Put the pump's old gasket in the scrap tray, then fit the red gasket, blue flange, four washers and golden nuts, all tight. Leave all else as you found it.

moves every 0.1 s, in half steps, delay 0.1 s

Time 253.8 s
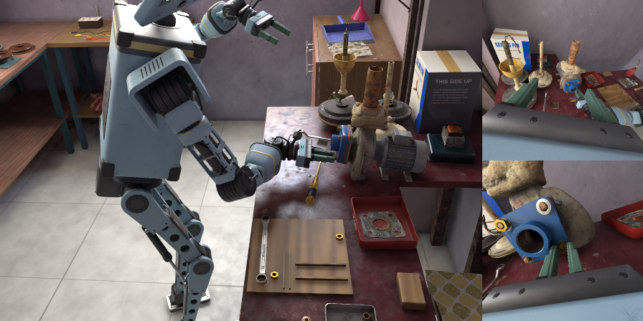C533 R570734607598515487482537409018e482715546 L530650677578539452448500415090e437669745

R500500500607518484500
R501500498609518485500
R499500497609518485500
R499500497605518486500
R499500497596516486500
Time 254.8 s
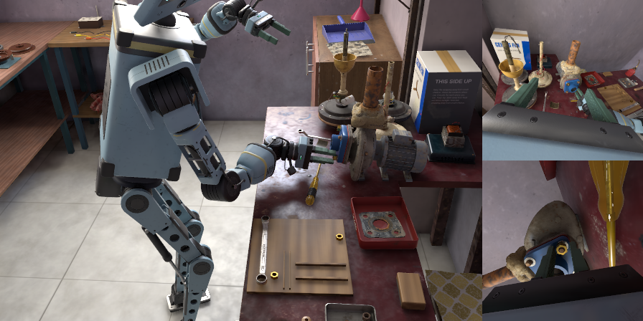C533 R570734607598515487486599504027e474718550 L530650677578539452448500415090e437669745

R502500501402486513500
R500502500393482516500
R500500500390482517500
R500500500392484517500e532486485
R500500500393484516500
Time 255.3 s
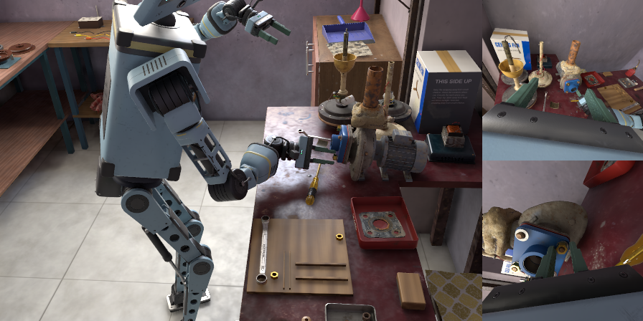C533 R570734607598515486480564426027e481715547 L530650677578539452448500415090e437669745

R500500500391482515500
R500500500390482517500
R501500498390482517500
R501500498393482516500
R500500500393482516500
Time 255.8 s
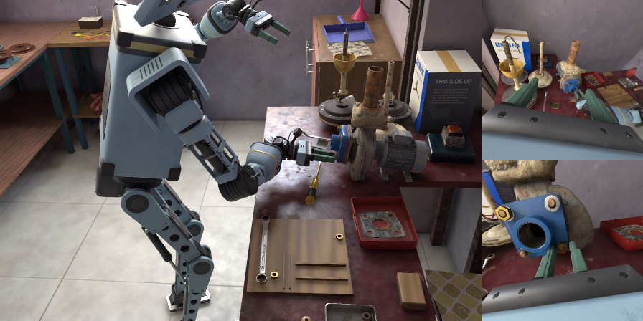C533 R570734607598515487492468406027e488711543 L530650677578539452448500415090e437669745

R500498500391484515500e535476494
R500498500393484516500
R503498499403486516500
R500500500431488511500
R500500500464494505487
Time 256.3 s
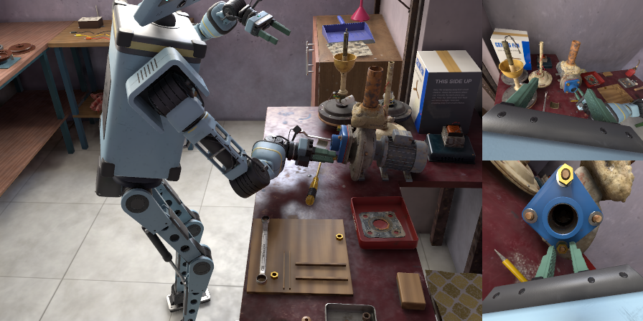C533 R570734606598515486510405471027e496706542 L530650677578539452448500415090e437669745

R500500500503500499500
R499502502539506494500
R499502502573512490500
R499502502598514487500
R499502502607516484495
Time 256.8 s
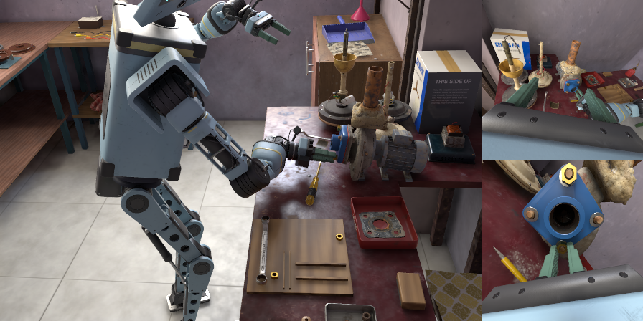C533 R570734606598515486505417445018e492708543 L530650677578539452448500415090e437669745

R499500502609518485500
R500500500609518485500
R500500500610518483500e474516507
R500500500610518483500
R500500500609518485500
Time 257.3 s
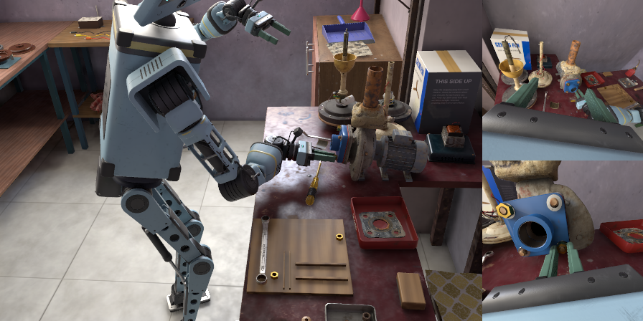C533 R570734607598515487486504401018e484713545 L530650677578539452448500415090e437669745

R500500500609518485500
R500500500609518485500
R499500497609518485500
R499500497609518485500e476510512
R499500497605518486500
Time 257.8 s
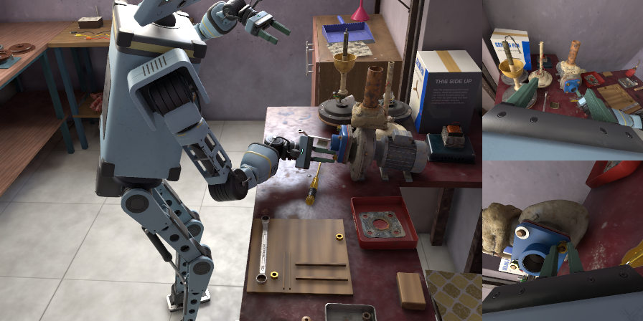C533 R570734607598515488481587455018e477717549 L530650677578539452448500415090e437669745

R499500497598518487500
R500502496570514491500
R500502496534506496510
R500502496488500502509
R499502497450494508500
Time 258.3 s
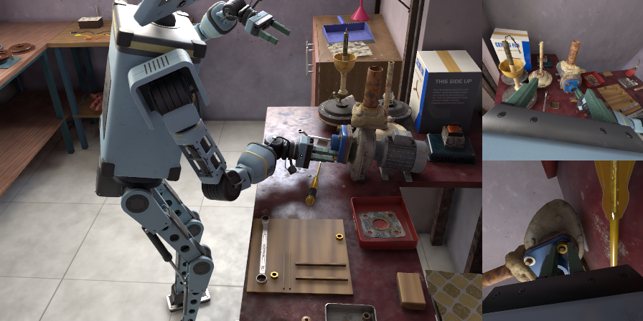C533 R570734607598515487487598515026e473718550 L530650677578539452448500415090e437669745

R499500502418488513500
R499500502399484516500e530488484
R500502500393482516500
R501500498391482515500
R500502500390484517500
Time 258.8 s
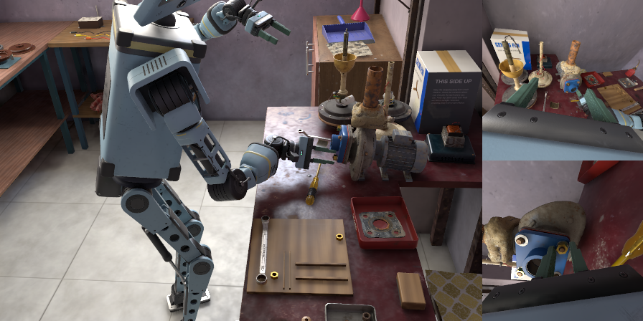C533 R570734607598515487480574436027e480716547 L530650677578539452448500415090e437669745

R500500500390484517500
R500500500390482517500
R501500498390482517500e534482485
R501500498391482515500
R501500498391482515500
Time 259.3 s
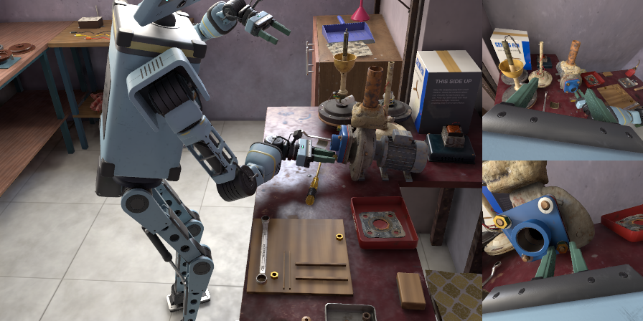C533 R570734607598515486489480403027e488711544 L530650677578539452448500415090e437669745

R500498500390484517500
R500498500392484517500
R500500500397484515500
R500500500406484514500
R500498500441490509500
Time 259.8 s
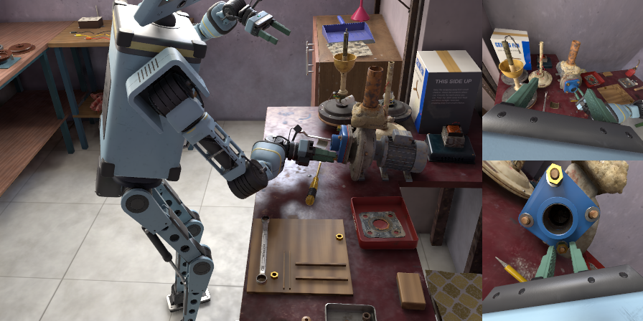C533 R570734606598515486509407463027e495706542 L530650677578539452448500415090e437669745

hold
R500500500497500501500
R500500500500500500487
hold
hold
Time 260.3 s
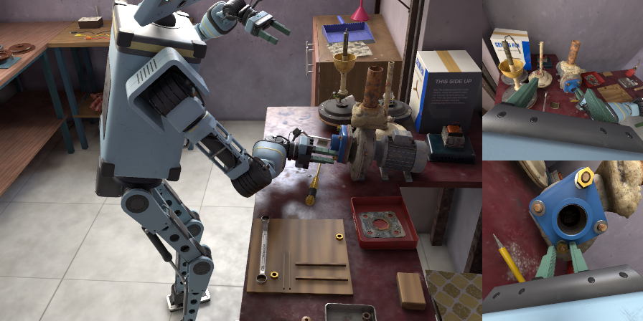C533 R570734606598515486512403480019e496706542 L530650677578539452448500415090e437669745

hold
hold
R500500500500500500495
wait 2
R500500500520504497500
R500502500543506494500
R500502500573510490500e484510502
R500502500596516486500
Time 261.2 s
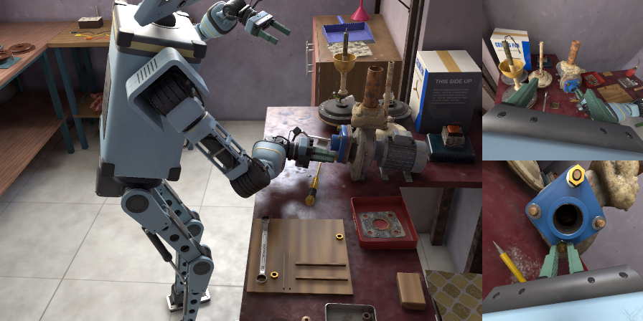C533 R570734606598515487508409459018e494707542 L530650677578539452448500415090e437669745

R500502500607518486500
R500502500609518485500
R500500500609518485500
R500500500607518484500
R500500500607518484500
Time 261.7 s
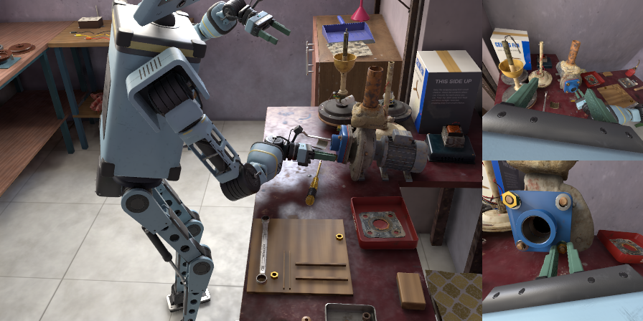C533 R570734607598515487489486402018e485713545 L530650677578539452448500415090e436669745

R500500500610518483500
R501500498610518483500e477514510
R501500498609518485500
R501500498609518485500
R501500498607518484500
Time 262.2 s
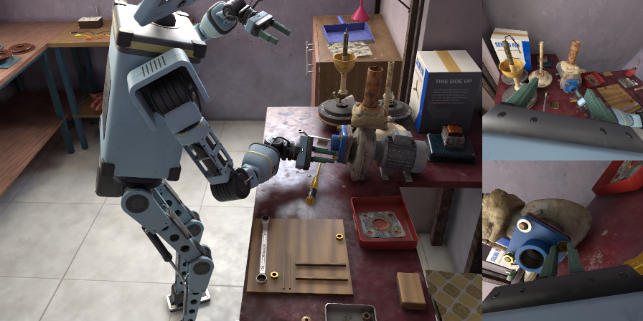C533 R570734607598515487481578440018e478717548 L530650677578539452448500415090e437669745

R501500496605518486500
R500500496597516489500
R500502496568512492500
R500502496529506497510
R500502496477498504509e511496494
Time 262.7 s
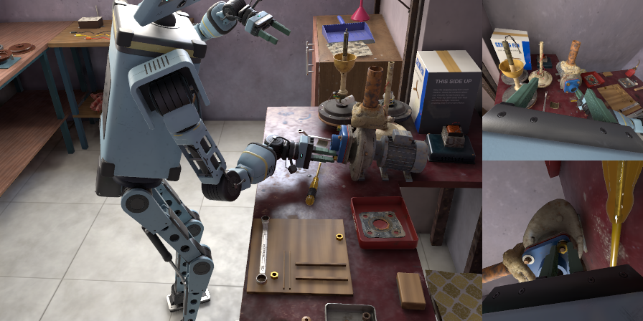C533 R570734607598515487488598516021e472719551 L530650677578539452448500415090e437669745

R500500500432490509500
R501500503406486514500
R499502502395484516500
R500500500391484515500
R500500500390482517500e532486485
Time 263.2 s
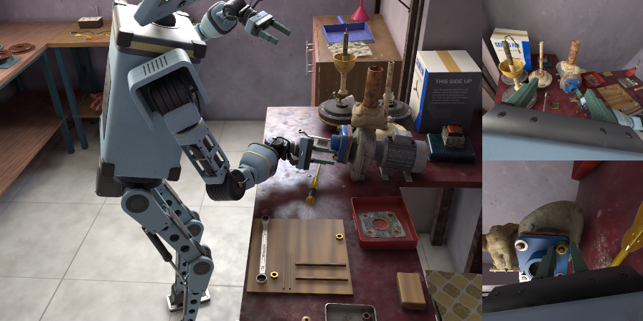C533 R570734607598515487480582446027e478716548 L530650677578539452448500415090e437669745

R501502498390482517500
R501500498391482515500
R500500500391484515500
R500500500392484517500
R501500498392482517500
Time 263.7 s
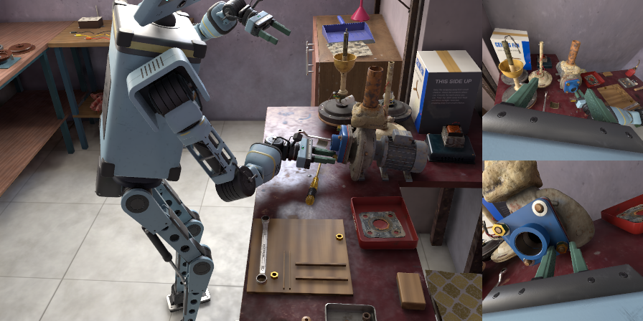C533 R570735607598515486489483402027e486712545 L530650677578539452448500415090e437669745

R501498498391482515500e535478488
R500498500391482515500
R500500500390484517500
R499500502393484516500
R500498500402484515500
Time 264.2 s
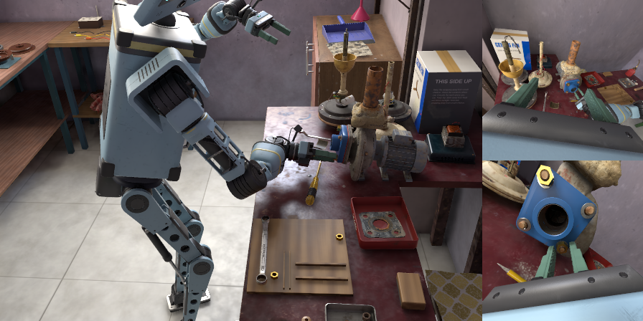C533 R570734606598515486507411455027e495707543 L530650677578539452448500415090e437669745

R501498498440490511500
R500500500479496505500
hold
R500500500500500500473
hold
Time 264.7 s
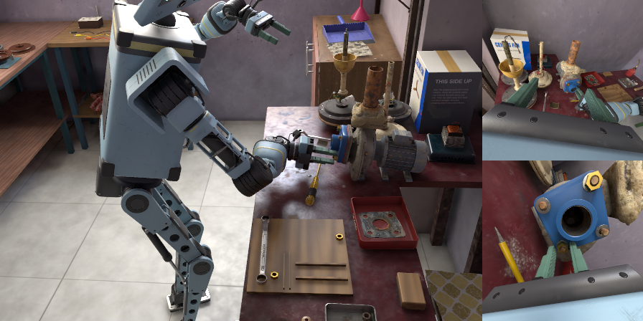C533 R570734606598515487514401491027e497705542 L530650677578539452448500415090e437669745

hold
hold
hold
hold
R500502500526504495500
R500502500555508492500
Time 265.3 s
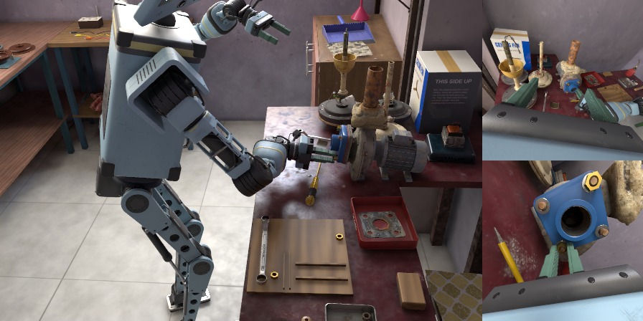C533 R570734606598515487512402484018e496705542 L530650677578539452448500415090e437669745

R500502500580512489500
R500502500598516487500
R500502500607518484500
R500502500609518485500e474518507
R500500500605516486500
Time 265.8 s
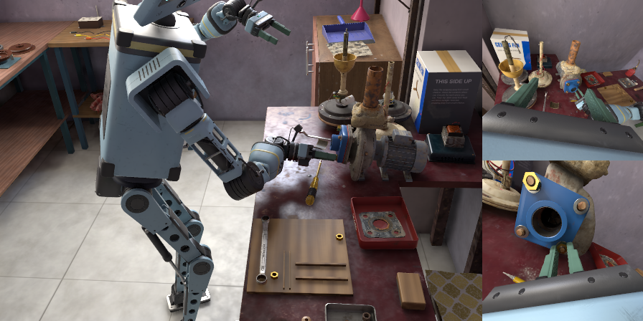C533 R570734607598515487495451413018e489711544 L530650677578539452448500415090e437669745

R500500500596516486500
R500500500577512490500
R500500500557510492500
R501500498545508494500
R501500498539506494500
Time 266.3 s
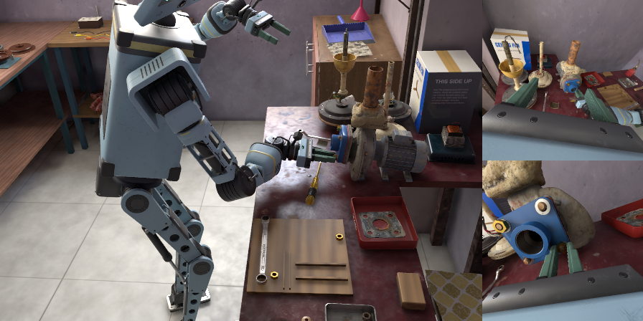C533 R570734607598515487485516403018e484714545 L530650677578539452448500415090e437669745

R501500498536506495500
R501500498536506495500
R501500498536506495500
R501500498536506495500
R501500498536506495500
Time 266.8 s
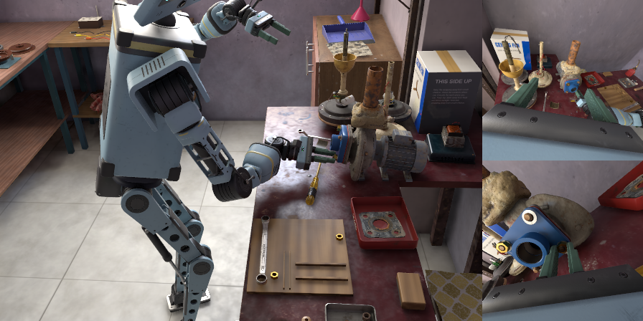C533 R570734607598515487481549415018e481715547 L530650677578539452448500415090e437669745

R501500498534506496500
R501500498532506495500
R501500498527506496500
R501500498518504498500
hold
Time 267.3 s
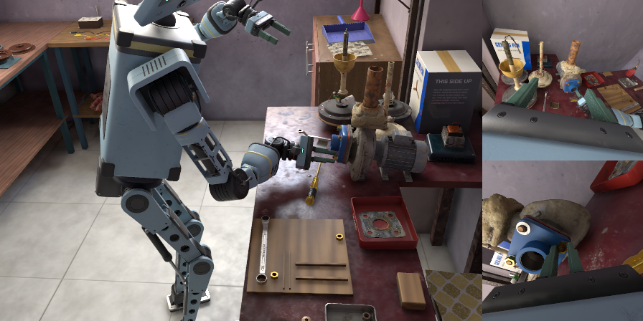C533 R570734607598515487480569431018e479716548 L530650677578539452448500415090e437669745

hold
R501502498512502498500
R501500498522504498500
R501500498527506498500
R501500498527506496500e499500502
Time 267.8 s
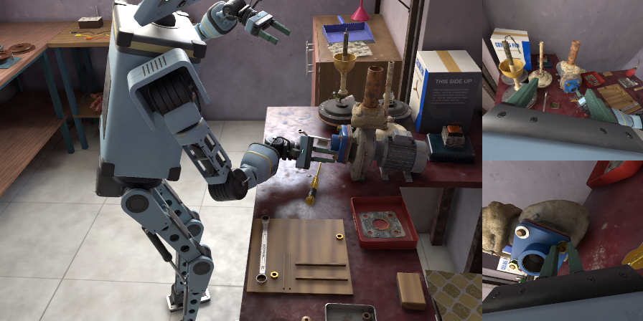C533 R570734607598515487480579442018e478717548 L530650677578539452448500415090e437669745

R499502497527506496500
R499502497525504497500
R501502498518504498500
R501502498509502499500
hold
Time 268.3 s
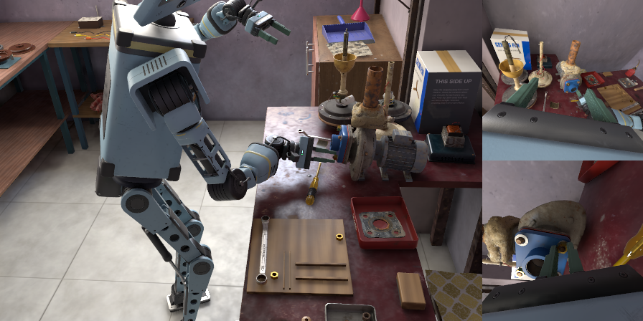C533 R570734607598515487481586454018e478717549 L530650677578539452448500415090e437669745

hold
R499502497513502499500
R499502497522504498500
R501502498525506497500
R501502498525504497500
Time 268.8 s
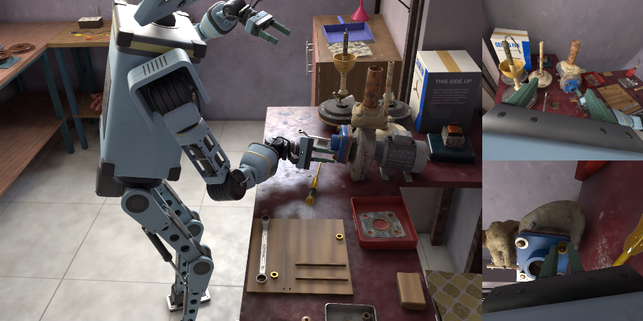C533 R570734607598514487482591464019e477717549 L530650677578539452448500415090e437669745

hold
R501502498506502500500
hold
hold
R500500500500500500500
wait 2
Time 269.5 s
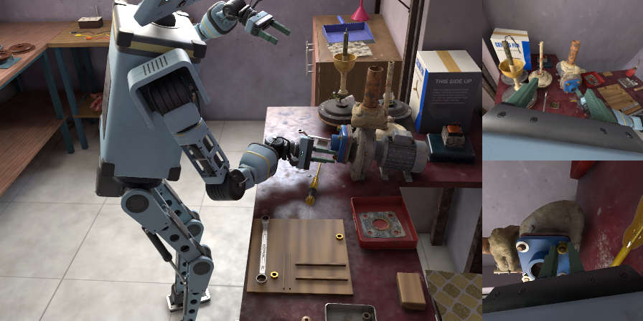C533 R570734607598514487482593469020e476717549 L530650677578539452448500415090e437669745

hold
hold
hold
hold
hold
R500500500500500500510
R500500500500500500507
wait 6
R475496503504500501500
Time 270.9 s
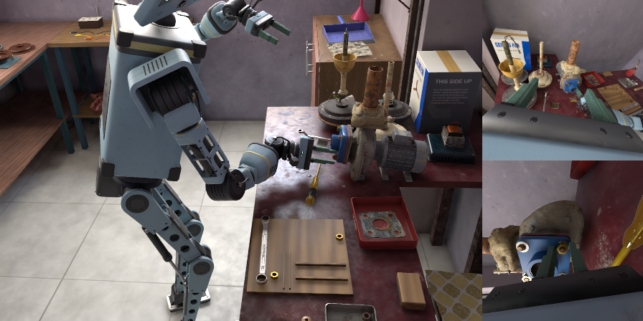C533 R570734607598514487482593469027e476717549 L530650677578539452448500415090e437669745

R453492505
R438488504502500501500
R437488496503498503500
R449494476508494512500
R469498453513490520500
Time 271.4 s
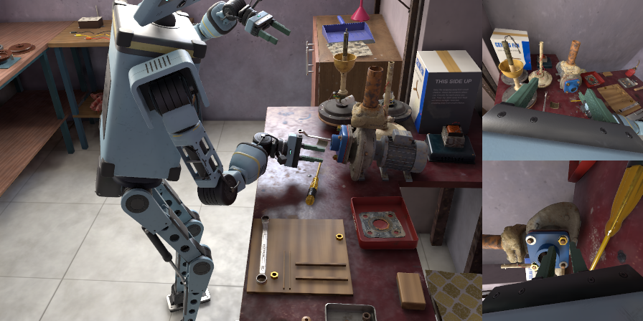C533 R557732607598518489480594472027e467720543 L530650677578539452448500415090e437669745

R486500437518486524500
R495504431519484527500e494482401
R498504430519484527500e502472397
R498504430519484527500e504464398
R497504432519486527500e505454401
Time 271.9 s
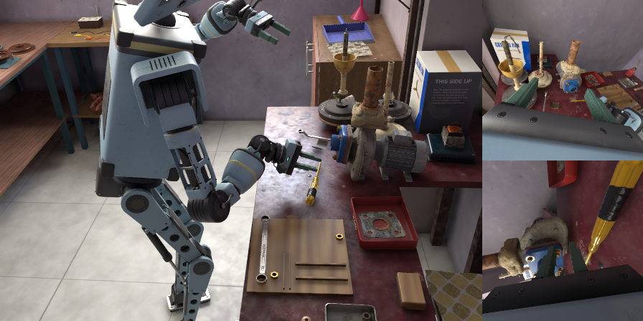C533 R554732590591541507460590483027e465715517 L530650677578539452448500415090e437669745

R497504432519486529500e510446403
R501502434516488530500e515438407
R501504434512490530500
R501500434510492530500
R501502434507494531500
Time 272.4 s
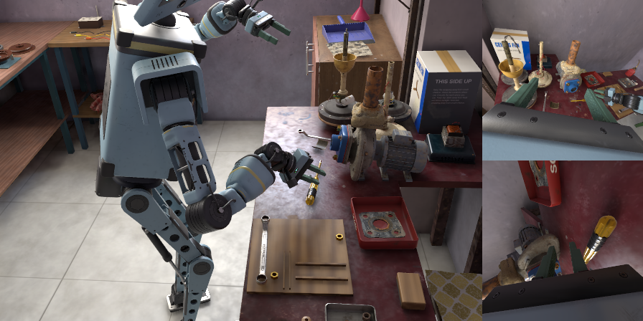C533 R553733571575562523439579490027e469697493 L530650677578539452448500415090e437669745

R504502435505496530500
R506500436503498531500
R506500436500500532500
R506498436498502533500
R508498436493504534500
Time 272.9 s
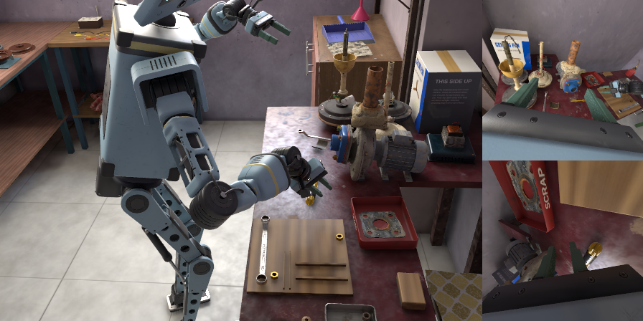C533 R555733552552581526418556490027e475679481 L530650677578539452448500415090e437669745

R510498437491506533500
R509498439489506534500
R511498440487506533500
R511496440485508533500
R512496438484508535500
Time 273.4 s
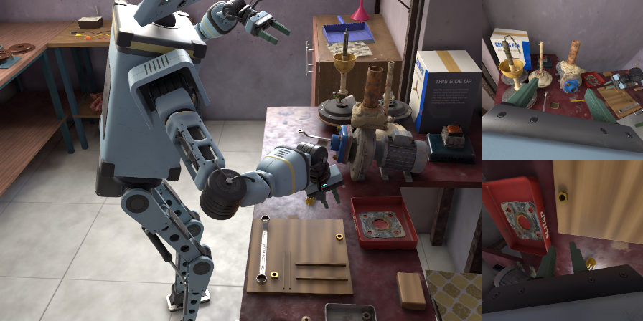C533 R558732535526596513404527491027e482673481 L530650677578539452448500415090e437669745

R512498438484508535500
R509504444485508533500
R506524457488506525500
R505544470492502516500
R502554484495500507500
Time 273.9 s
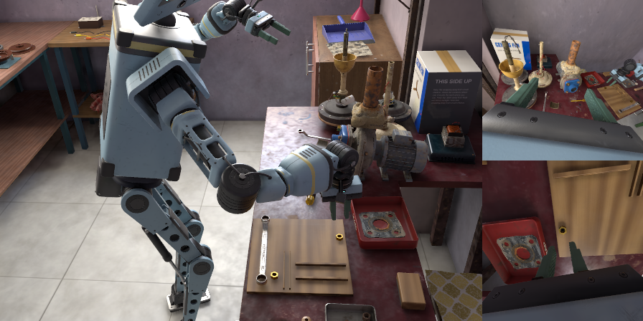C533 R560735522502600502400502495027e490676488 L530650677578539452448500415090e437669745

R500546494
R499528502
R500510500
hold
hold
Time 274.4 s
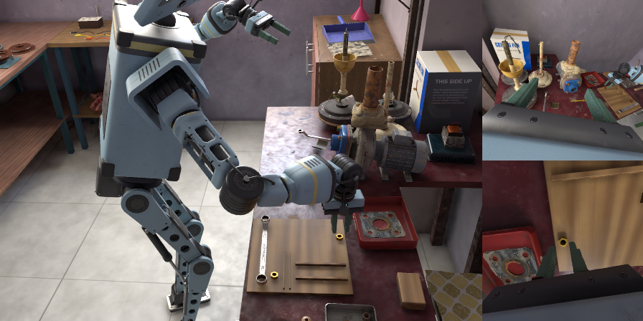C533 R560743521500600500400500495027e490678490 L530650677578539452448500415090e437669745

R499514497500502500500
R497526497499504502500
R496528499
R498522499
R500514500
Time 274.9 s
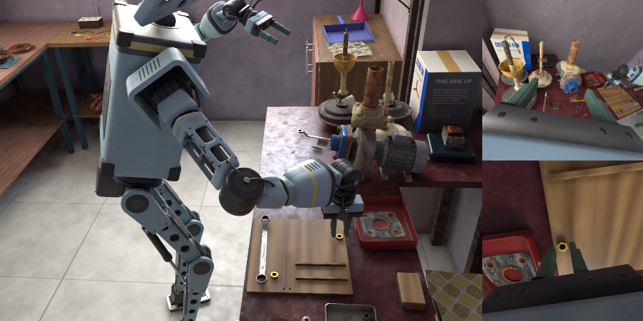C533 R560748520499600500400499497027e490680491 L530650677578539452448500415090e437669745

hold
hold
hold
R501498498498500499473
hold
R500500500
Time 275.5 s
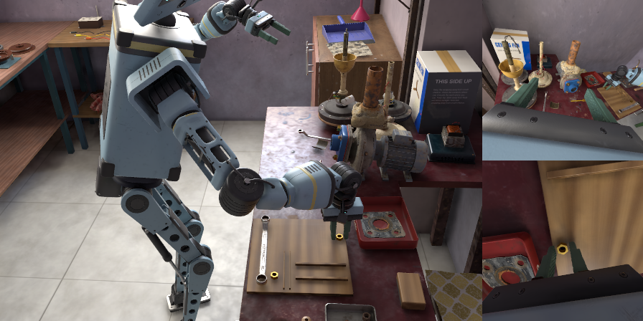C533 R560749520500600499400500497018e490681491 L530650677578539452448500415090e437669745

hold
hold
hold
R500476500
R500450500
R500436500497496497500
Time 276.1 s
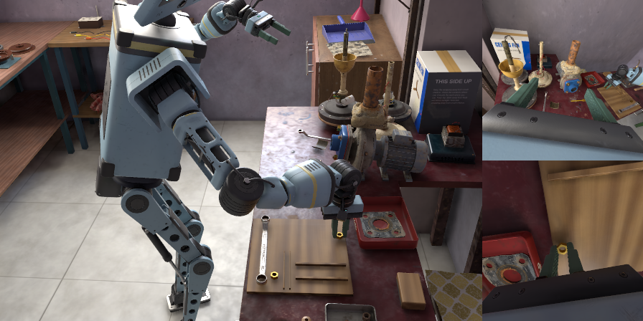C533 R560742520500600499400500496018e490679490 L530650677578539452448500415090e437669745

R499442504494488493500
R500454506490480487500
R499466508487476484500
R499478508485472483500
R499482508484472481500
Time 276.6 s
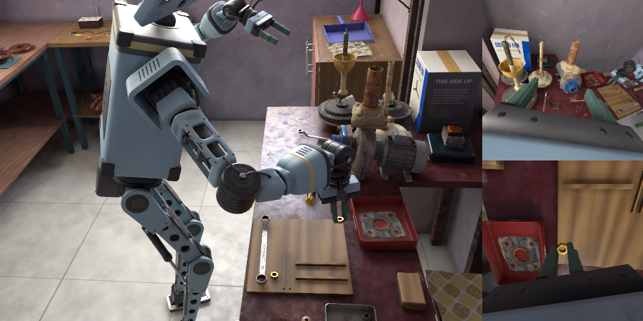C533 R560732522513599490403510478018e488673485 L530650677578539452448500415090e437669745

R500486511484472481500
R500486511483472483500
R500488511483470483500
R499490508484470481500
R499490508484472481500
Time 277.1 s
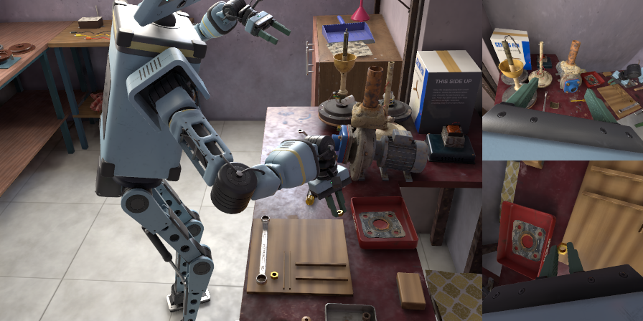C533 R559729525534592482416521450018e485670482 L530650677578539452448500415090e437669745

R500490511484472481500
R499490513484472481500
R499490513483472483500
R499490513483472483500
R499488513484472481500
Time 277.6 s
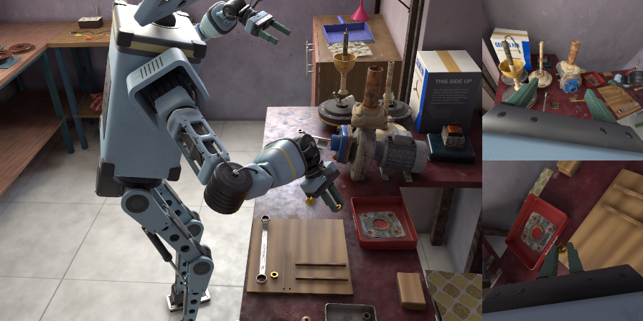C533 R559726528554582480436524427018e483668479 L530650677578539452448500415090e437669745

R499488514484472481500
R500488517484472481500
R499488519483472483500
R496490522483472483500
R497488525481474482500
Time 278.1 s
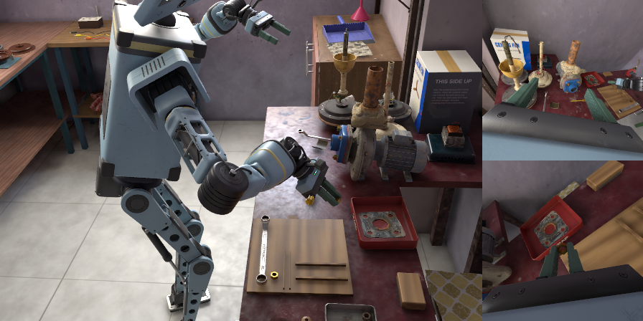C533 R558722533573566486465519409018e480667477 L530650677578539452448500415090e437669745

R496488526481476482500
R496488531481476482500
R495488535481476484500
R496488537481476484500
R495488541479478483500
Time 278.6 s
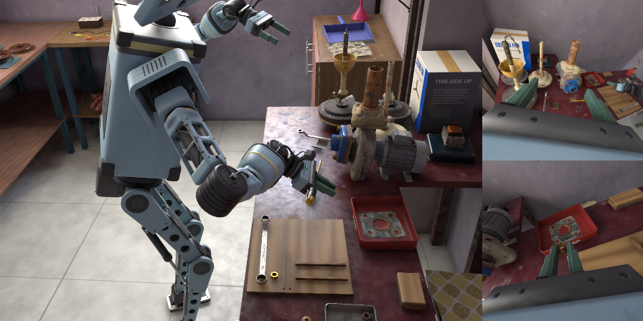C533 R557719541584553492486507401018e479670478 L530650677578539452448500415090e437669745

R493488545478478485500
R493488549478480485500
R492486557478482485500
R491486565475484486500
R490488574473486487500
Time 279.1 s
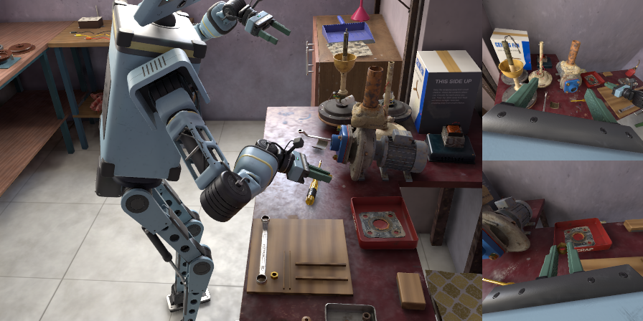C533 R555715558592538498505483402018e482680485 L530650677578539452448500415090e437669745

R490488584473488487500
R488486594473492487500
R487486603470496488500
R488486605470500488500e540560611
R488486605472502489500
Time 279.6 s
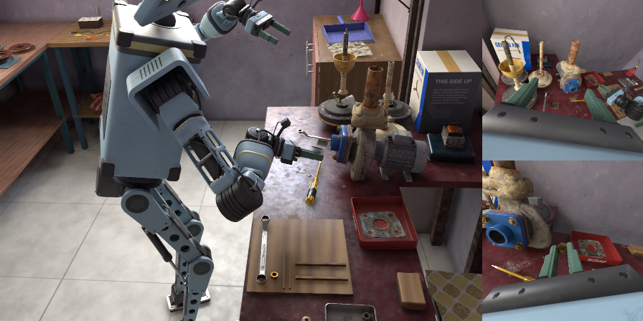C533 R552712582596527494506459409018e491697508 L530650677578539452448500415090e437669745

R488488607473502492500
R488488607473502492500
R497490600476502490500
R509496585478500491500
R533508552485500494500
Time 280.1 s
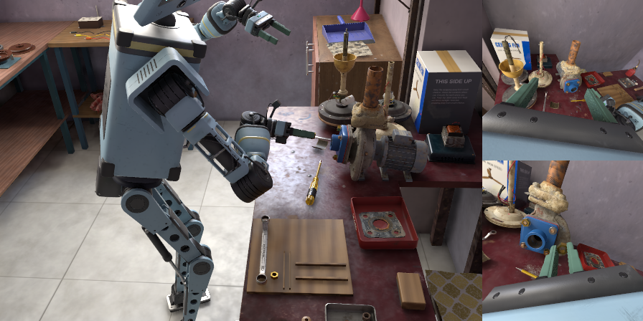C533 R551710608598516487500438421018e497704539 L530650677578539452448500415090e437669745

R553518519
R556520499498500499500
R546518492
R527510496
R510502497
